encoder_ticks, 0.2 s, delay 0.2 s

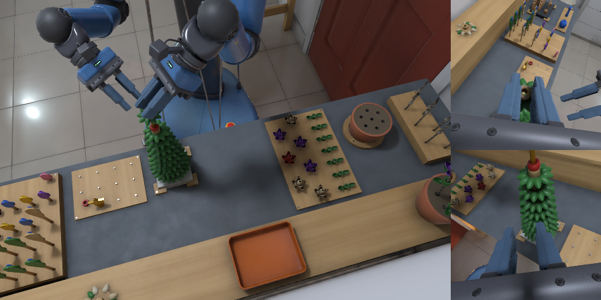R joints -2 -3 134 43 -94 140, 449 -51 234, 40 69 -60, 87 -50 0, 28. L joints -9 17 132 33 -102 160, 527 28 331, 51 -61 -60, -77 -64 0, 18. Torso joints 641. Base. Camera 867 241 883, -43 -7 -90, -12 99 -2
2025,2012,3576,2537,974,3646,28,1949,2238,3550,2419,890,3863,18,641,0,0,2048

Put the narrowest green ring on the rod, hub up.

2025,2012,3576,2537,974,3646,28,1949,2210,3539,2416,922,3842,0,641,0,0,2048
